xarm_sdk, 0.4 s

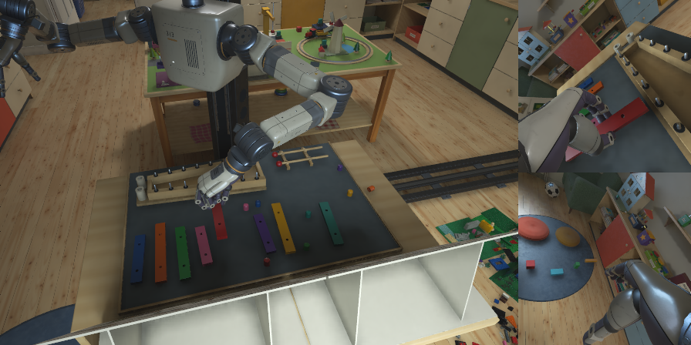R 536 -322 251, 0 0 -100, 100 0 0, 96, tips 15 -12 123, 21 106 124, 4 106 125, -13 107 122, -28 104 102. L 526 376 71, 0 0 -100, -66 75 0, 20, tips 15 -29 124, 23 -64 125, 6 -64 125, -10 -40 62, -21 -40 56. Base. Camera 1007 771 720, -66 -36 -66, -48 88 0
right.set_servo_cartesian([536.0, -321.5, 251.2, -180.0, 0.0, 90.0])
right.set_gripper_position(850)
right.move_thumb(15.0, -12.0, 123.1)
right.move_index(21.1, 105.6, 124.2)
right.move_middle(4.0, 106.3, 125.3)
right.move_ring(-12.5, 106.7, 121.6)
right.move_little(-28.1, 104.3, 102.2)
left.set_servo_cartesian([525.6, 375.9, 70.8, -179.9, -0.2, -138.9])
left.set_gripper_position(176)
left.move_thumb(15.4, -29.3, 123.9)
left.move_index(23.2, -64.2, 124.8)
left.move_middle(6.0, -64.1, 125.1)
left.move_ring(-9.9, -40.1, 61.9)
left.move_little(-21.0, -39.6, 55.7)
base.move(0.0, 0.0, 0.0)

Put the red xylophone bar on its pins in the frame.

right.set_servo_cartesian([535.6, -321.4, 251.5, -180.0, 0.0, 90.0])
left.set_servo_cartesian([445.1, 372.5, 130.6, -179.8, 0.0, -138.4])
left.set_gripper_position(44)
left.move_thumb(18.4, -58.3, 112.0)
left.move_index(21.3, -48.8, 118.9)
left.move_middle(5.8, -50.1, 118.0)
left.move_ring(-9.9, -40.1, 58.9)
left.move_little(-21.2, -40.6, 53.0)
base.move(-0.1, 0.1, 0.0)
